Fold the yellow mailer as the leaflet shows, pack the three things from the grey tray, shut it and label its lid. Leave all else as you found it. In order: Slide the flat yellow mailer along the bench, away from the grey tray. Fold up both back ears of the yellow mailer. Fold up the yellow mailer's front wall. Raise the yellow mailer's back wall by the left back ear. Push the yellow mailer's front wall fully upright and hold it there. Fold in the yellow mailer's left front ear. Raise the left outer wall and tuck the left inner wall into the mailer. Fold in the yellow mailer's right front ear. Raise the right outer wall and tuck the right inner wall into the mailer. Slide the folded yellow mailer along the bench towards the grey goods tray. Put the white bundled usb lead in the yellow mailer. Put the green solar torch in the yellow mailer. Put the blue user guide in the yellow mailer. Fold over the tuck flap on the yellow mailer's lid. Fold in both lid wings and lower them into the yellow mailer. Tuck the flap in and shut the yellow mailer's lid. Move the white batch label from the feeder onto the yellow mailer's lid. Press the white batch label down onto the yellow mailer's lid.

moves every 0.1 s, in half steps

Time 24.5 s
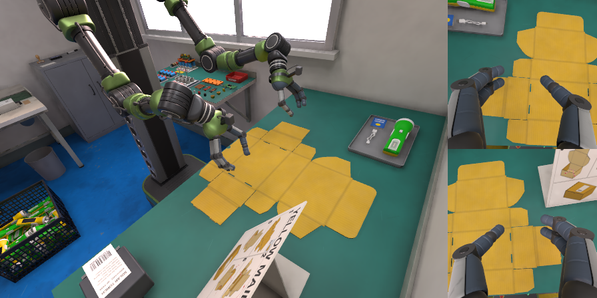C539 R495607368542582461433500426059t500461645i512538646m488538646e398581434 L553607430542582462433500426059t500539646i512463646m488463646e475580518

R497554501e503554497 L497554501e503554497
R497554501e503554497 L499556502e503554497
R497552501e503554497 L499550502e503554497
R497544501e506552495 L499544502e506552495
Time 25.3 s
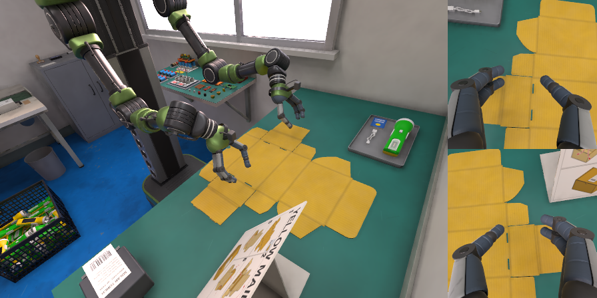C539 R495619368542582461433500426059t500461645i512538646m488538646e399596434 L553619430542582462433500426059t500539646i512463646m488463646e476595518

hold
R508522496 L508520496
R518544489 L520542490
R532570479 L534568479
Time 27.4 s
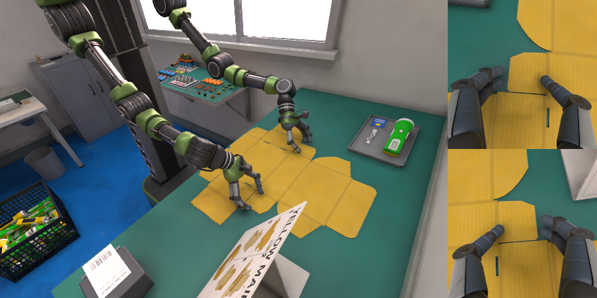C539 R505646362542581460433498426060t500461645i512538646m488539647e406589429 L561646425543582462433501426060t500539646i512463646m488462647e483587513

R477504539 L460500521
R464504547 L449502530
R456504553 L444502539499498502500
R450506553 L440502544m500501500
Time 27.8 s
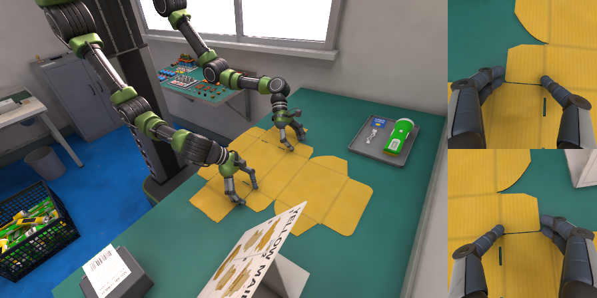C539 R500646368542581460433499426061t500461645i512538646m488541647e400595434 L555646429543582462433501426061t500539646i512463646m488459648e476594517

R447506555504500499500m500497500 L439502548
R447506555 L439502548m500503499
R447506555m500495500 L441502548m500505499
R446506552503498499500 L443502549499498502500
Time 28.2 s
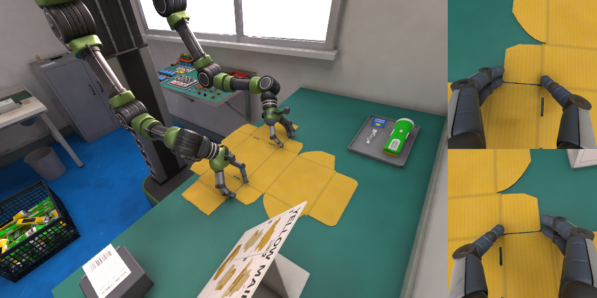C539 R492646376543581461433499426061t500461645i512538646m488541647e393602441 L546646436543582462433501426061t500539646i512463646m488459647e467602525

R446506552m500494499 L444502552m500505499
R444506552 L444502552m500505499
R446506552m500494499 L445502550
R451506548 L448500545m500504500
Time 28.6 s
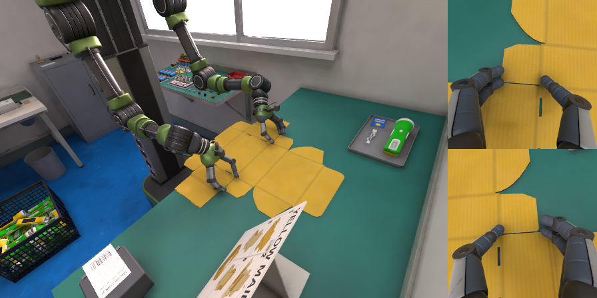C539 R484646383543581461434499425060t500461645i512538646m488538646e385607448 L538646443543582462433501425060t500539646i512463646m488462646e459607532

R458506539 L457500537
R473504527 L471500526
hold
L492502506
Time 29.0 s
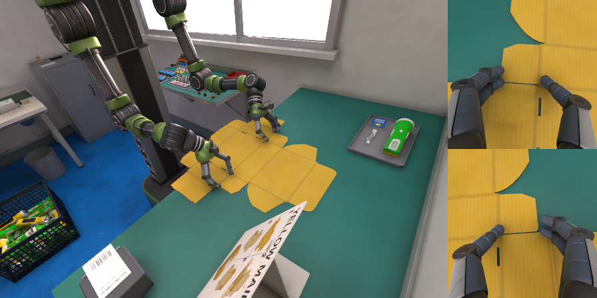C539 R480646387543581461434499425059t500461645i512538646m488537646e380609452 L533646447543582462433501425059t500539646i512463646m488462646e454609536

L495502503
Rm500497500
Rm500497501
R497498501504500501500 L502494501
R500484492506500502500 L511482499501500504500
R503476482515498507500m500498500 L520474498504500514500
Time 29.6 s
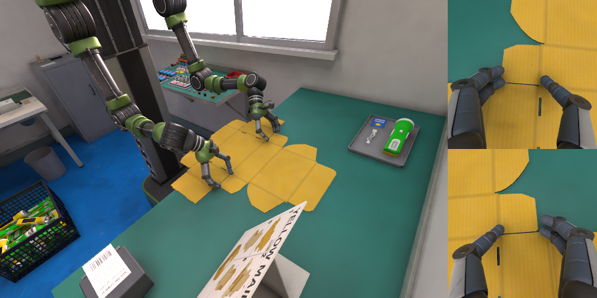C539 R480645386543582463434500425058t500461645i512538646m488536647e380609452 L534645447542582462433500425059t500539646i512463646m488464646e454609536

R509474478526498510500m500499500 L526474498508502528500m500500501
R511482478539496516500m500502499 L528482498512504542500m500498500
R510490480548494521500 L528490498515506551500
R510492482554492523500 L526492498518508556500
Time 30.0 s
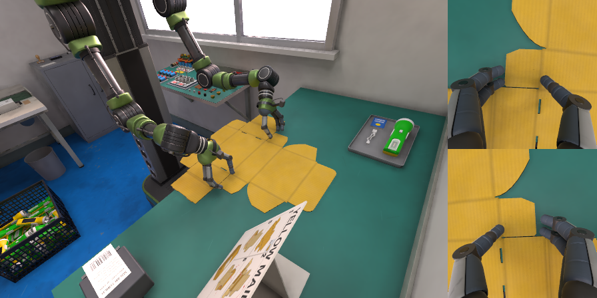C539 R482643383536592481436509424059t500461645i512538646m488537646e388604443 L538643447523592467433490427059t500539646i512463646m488463647e465604530

R510494482555492526500m500502500 L526494498518508556500m500499500
R510494482555492524500 L524494497518508556500
R511498485552492523500 L521498498517506553500
R510504488542494520500 L515504498515506545500
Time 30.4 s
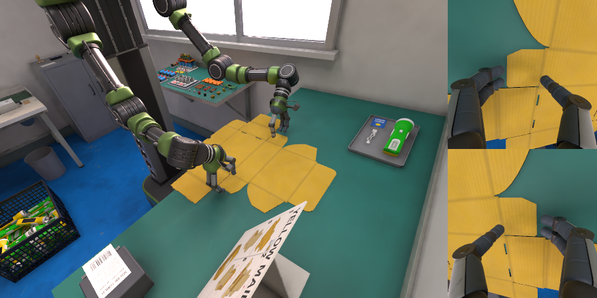C539 R484643381523597511437523426060t500461645i512538646m488538646e399592428 L541643446492597476435477428060t500539646i512463646m488462647e482592521

R507514498529496513500 L507514498509504530500
R506518506517498507500 L497518495505502516500
R508514513 L488514490
R511506518 L483506486
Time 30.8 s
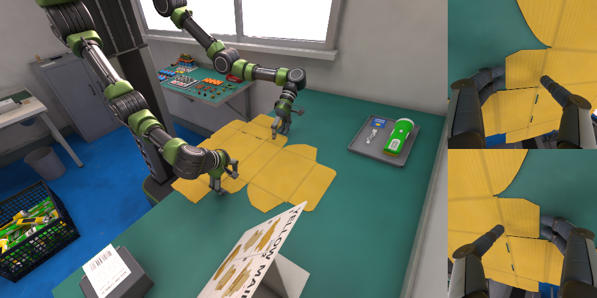C539 R485645382518596521436528428060t500461645i512538646m488538646e405584421 L541645445482596479436473428060t500539646i512463646m488462647e490583516

R512506521 L482502484
R513504519 L485500487
R508500513 L488498490
R507494511i500498501m500498501 L492492493
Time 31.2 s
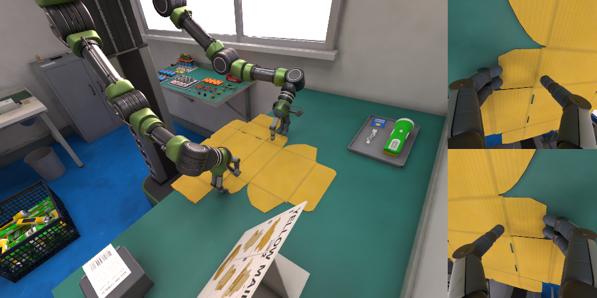C539 R487645383518596520436527428063t500461645i512541646m488541646e406584421 L540645443483596480437473428062t500539646i512460646m488460647e489583515

R503486509m500496501 L493484496m500503500
R503472509503500497500i500496501m500495501 L493470496497500503500i500504500m500504500
R505456512506500495500i500494500m500493500 L489454494494500505500i500505500m500505500
R508446515506500494500i500492500 L485446489492500506500i500506500m500506500
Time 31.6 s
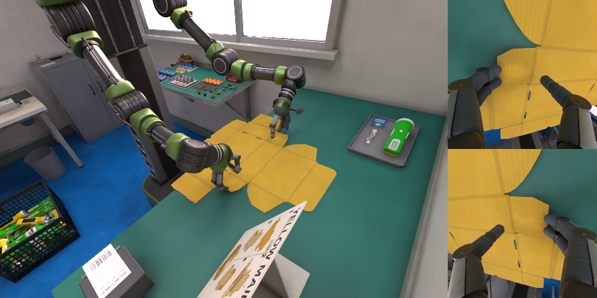C539 R488640384519596522436529428065t500461645i512543647m488543647e406585422 L539640443481596479437472428064t500539646i512458647m488458647e489584516

R514444521507500492500i500491499m500490499 L478442483492502506500i500507500m500508500
R520448529507500492500i500490499 L472446475491502508500i500508499m500509499
R527452536509500490500i500489499m500488499 L468452469491502508500i500509499m500510499
R533462542509498490500i500488499m500487499 L463462463491500510500i500510499m500511499
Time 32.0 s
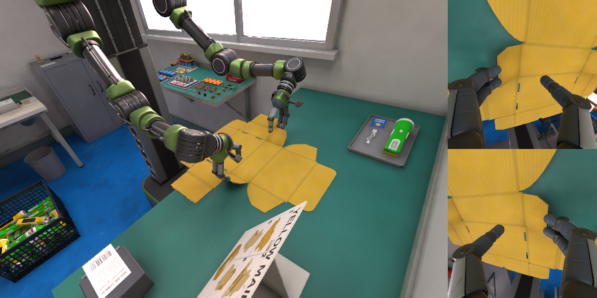C539 R490631387522595524437533429064t500461645i512542647m488542647e406585423 L536631439479595475437468429064t500539646i512458646m488458646e488584515

R536472545511498491500i500487499m500487499 L460472460488500511500i500511499m500512499
R539482548511498491500i500487499m500487499 L459482458488500511500i500510500
R541494549511500491500 L457492457490500512500i500508500m500509500
R533502542 L463500463493500508500
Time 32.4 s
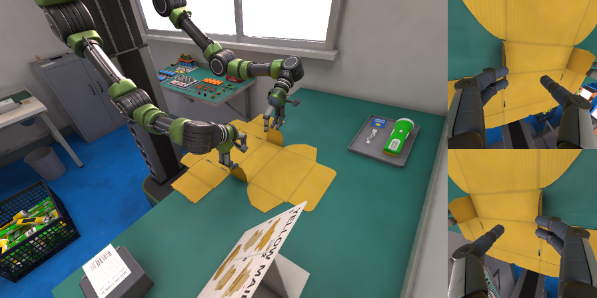C539 R496627394525592529439538431049t500461645i512528645m488528645e408585425 L530627433475592471439462431051t500539646i512471645m488470645e486584513

R521504527i500502501m500501501 Li500498501m500499501
Ri500506502m500506502 Li500495502m500496502
R500502506503500497500i500508502m500508502 Li500492502m500494502
R499502504i500510502m500510502 Li500491502m500492502
